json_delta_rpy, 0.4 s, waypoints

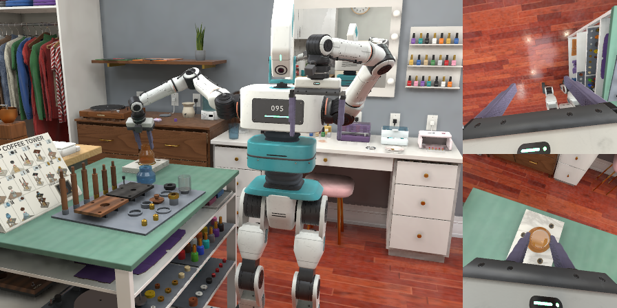R -130 -738 122, -43 -8 -90, -17 99 0, 51. L 497 195 375, 0 0 -100, 0 -100 0, 128. Base. Camera 1813 364 654, -92 -30 -25, -31 95 0

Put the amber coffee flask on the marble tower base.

{"right": {"position": {"x": -0.4, "y": 0.0, "z": -7.5}, "rotation": {"roll": 0.0, "pitch": 0.1, "yaw": 0.0}, "grip": 0.36}, "left": {"position": {"x": 0.1, "y": 0.2, "z": -0.1}}, "base": {"forward": 0.2, "left": 0.0, "turn_left": 0.0}}
